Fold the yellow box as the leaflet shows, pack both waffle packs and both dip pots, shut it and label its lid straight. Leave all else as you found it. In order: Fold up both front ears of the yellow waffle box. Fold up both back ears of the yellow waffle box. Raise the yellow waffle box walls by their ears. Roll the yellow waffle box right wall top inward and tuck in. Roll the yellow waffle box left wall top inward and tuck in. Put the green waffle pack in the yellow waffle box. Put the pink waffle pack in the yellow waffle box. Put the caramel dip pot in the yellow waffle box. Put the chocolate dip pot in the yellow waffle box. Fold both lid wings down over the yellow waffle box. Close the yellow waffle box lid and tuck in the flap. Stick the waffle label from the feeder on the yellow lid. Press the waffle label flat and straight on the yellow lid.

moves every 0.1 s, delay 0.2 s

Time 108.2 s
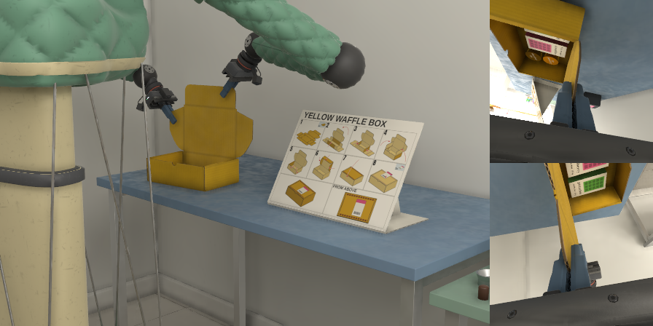C511 R479557832447577537438496421002e558524695 L436583864554571454561504579002e299486852

R492501486516500487500 L499497492503496497500
R489502483521500483500 L498497490504494496500
R487504482524500481500 L497496490504492496500
R486505483525500480500 L497497490504491496500
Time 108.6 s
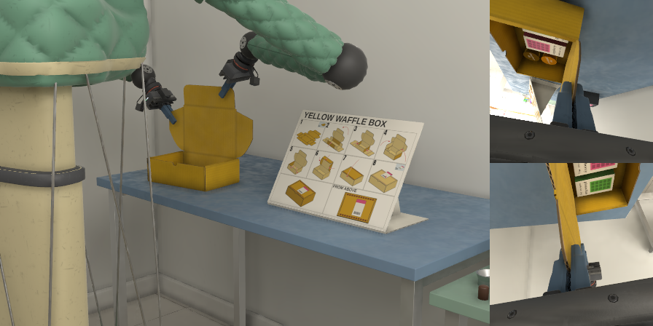C511 R478557829455576546439511422002e559525690 L436583863557571458559500581002e296486851

R487507485524500480500 L497498492503491496500
R488508486524500479500 L497499492503491496500
R489510488525500479500 L498499492502490496500e495499498
R490510490525500479500 L498499492501488496500e496496499
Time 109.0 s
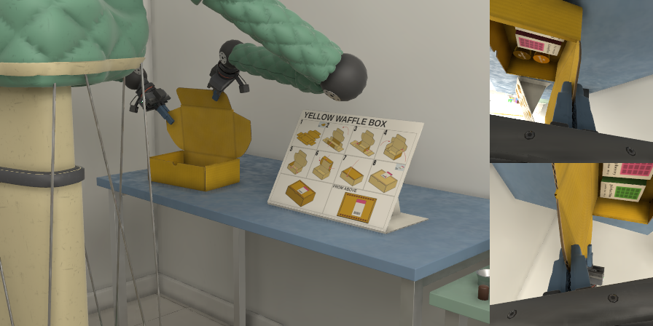C511 R473558822474565571447552433002e556532678 L434583859565570470549491586002e290485849

R493510492525500479500 L499498492499487497500
R495510494524500480500 L500498493499488498500
R496511496525500480500 L500499494498488499500
R497510498524500480500 L501498493498488499500e509488507
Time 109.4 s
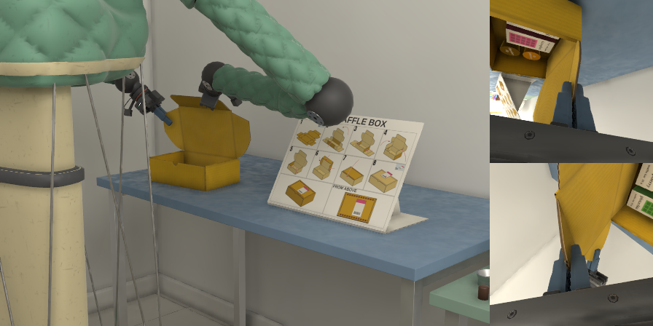C511 R470561818489541590466584458002e545546663 L433583857572567483535486593002e286481848

R497510498521501482500 L501498493498489499500e506495504
R497508498518501485500 L502498492498492498500e498510497
R497507499516501487500 L501498493498492498500e491522491
R498506499512500489500 L500498493498494498500
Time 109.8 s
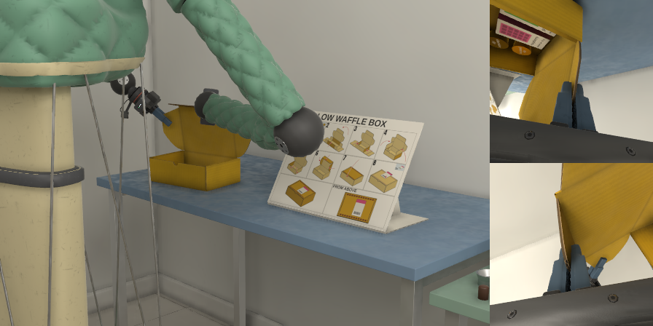C511 R469565817496511599491599489002e525562648 L433583856575566495519486597002e287475850

R499504500509500493500 L501498494498496499500
R501501501508501495500e435525493 L503498495499497499500
R501505500506501495500e437522496 L503499495499497499500
R500506502504502495500e488505507 L502499495499498499500e502504500
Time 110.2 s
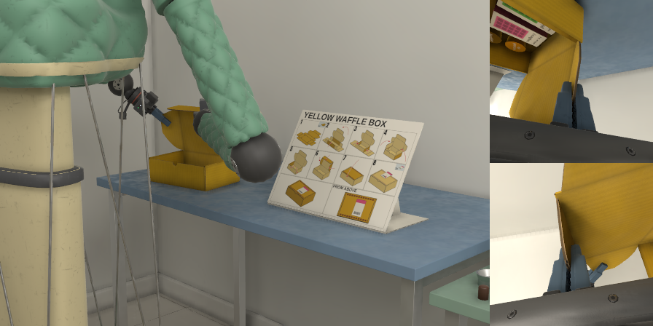C511 R468567817496493600506600507002e500575639 L432583856576565500510487599002e282483845

R500505500506502495500e555482519 L502498495499498499500e504502501
R503504499507501494500e579473524 L503497494499498498500e502503500
R505505500509499492500e558478525 L504498493499498498500e500508497
R503506502514500488500e542482530 L503498494499495498500e495517491
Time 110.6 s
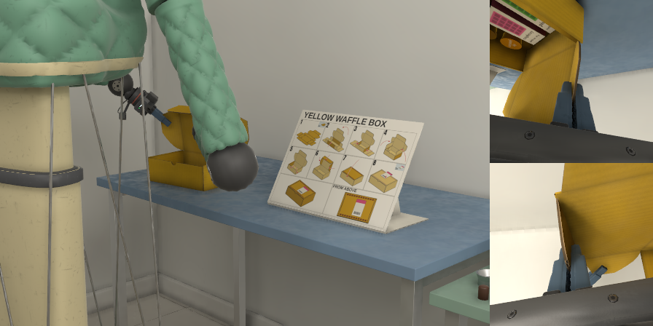C511 R467569817497485599513598516002e496576639 L432583856576565504505488599002e280487843

R501508502519500483500e540483539 L500498493499492497500e492524487
R501509503523500481500e530486543 L499498493499492497500e493525486
R502508504523500481500e523489545 L500498494499493497500e495521488
R503506504518500485500e514492537 L501497495499495498500
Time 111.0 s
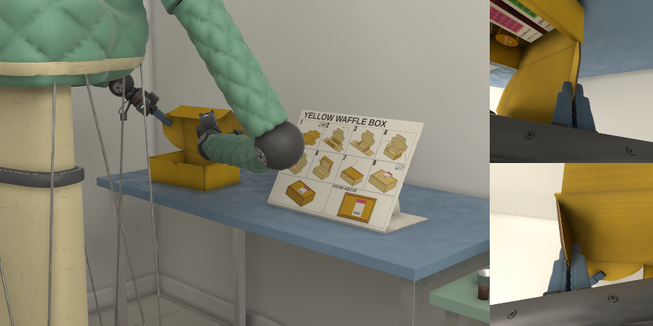C511 R469572818493466594527590535002e519567650 L433584854575565509497489599002e277494839

R502503502510500491500e506497523 L501498496499496498500
R499497499495501503500
R497491495481501514500 L501497497500500498500
R496488493475501521500
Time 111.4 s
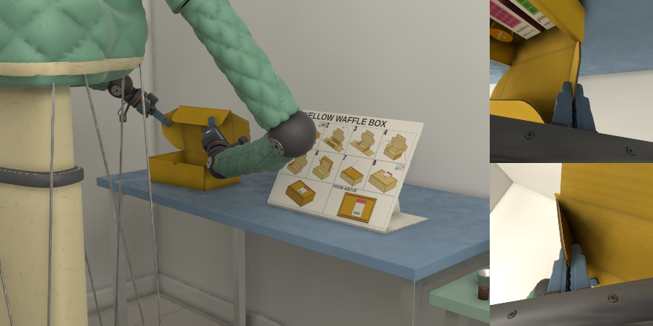C511 R470574819483446582544571555002e525563663 L433584854575564516488489599002e275501835

R496488494475500521500
R497491496481500517500
R499494498487501511500
R501495500490501509500e467516488 L502499498
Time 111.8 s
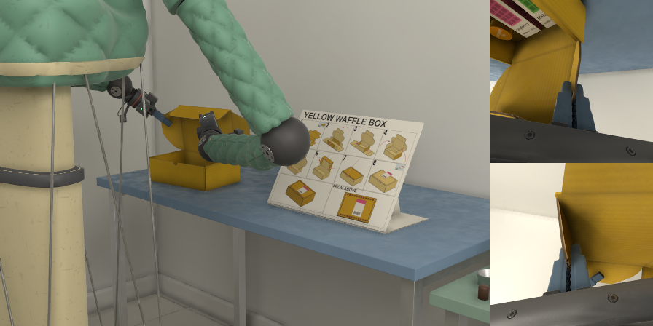C511 R469571817493472596524593529002e519567649 L432583853576563516488490599002e274502834

R501495500490501508500e482508495
R501495499491501508500e505498504
R500493499490501509500e532485515
R501492499487500511500e553474525
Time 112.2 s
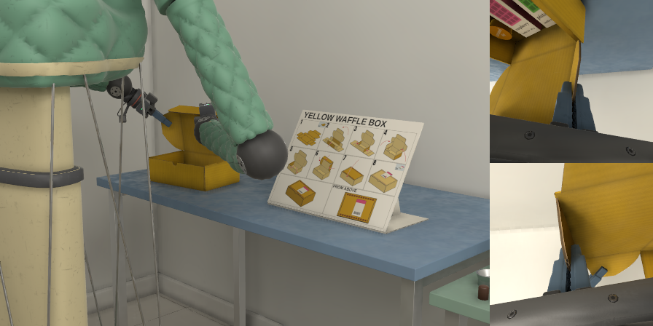C511 R468569817496488599510599512002e507572641 L432584854576563516488490599002e274502834

R501492500485500512500e557468530
R501494500485499511500e548471529
R500496500491499507500e527483519
hold
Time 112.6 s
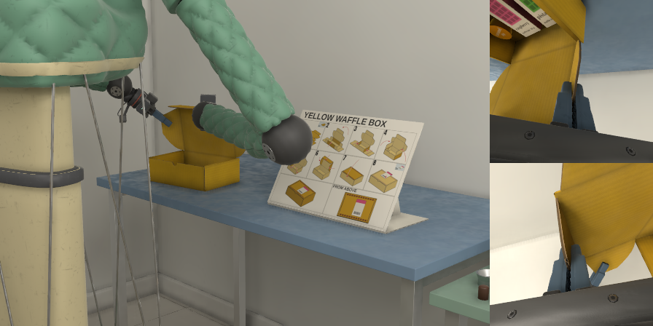C511 R468566817498506600495600494002e524563648 L433584853576563516488490599002e274501834

hold
hold
R500501499500500500540
R501501500500500500540
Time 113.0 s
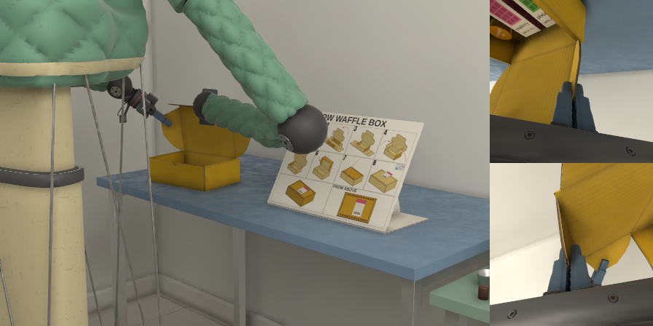C511 R468565817497513599489598486002e530559651 L433584853576563515488490599002e274501834

R501501500499500500540
R500500500499500500539
hold
hold
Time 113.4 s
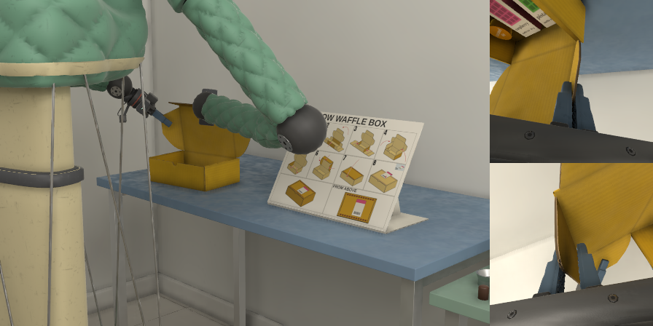C511 R468565817497513599489598486028e530559652 L433584853576563515488490599002e274501834

R501499498
R501499496
R501498492
R501496481
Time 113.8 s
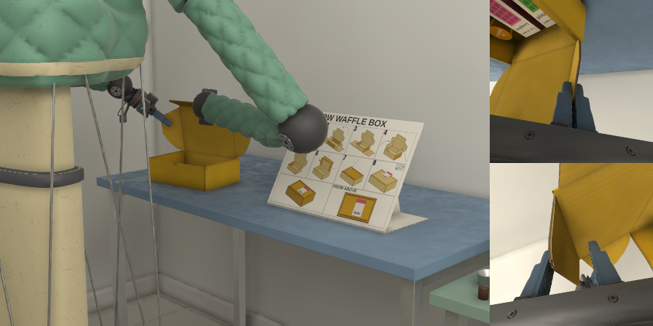C511 R468565817497514599489598486045e531559652 L433584853576563515488490599002e274501834

R503495470
R508495465496499504500
R514497467490499509500
R523499476483499515500
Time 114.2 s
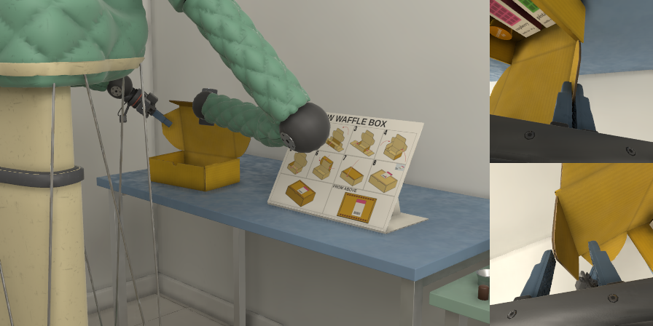C511 R469564810497514599489598486045e532557645 L433584853576563515489490599002e275501834

R528503483478498519500
R531503488476498521500
R532504489476498521500
R528504492478498520500
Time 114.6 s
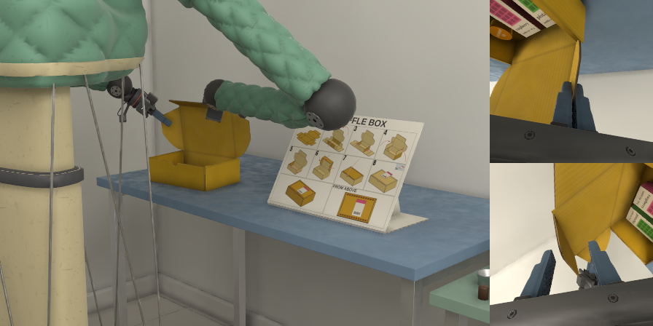C511 R476564800491533594472590466045e548541642 L433583853576563515488490599002e275501834

R525504496479498519500
R523504501480499518500
R522505506480499517500
R520508510481498515500
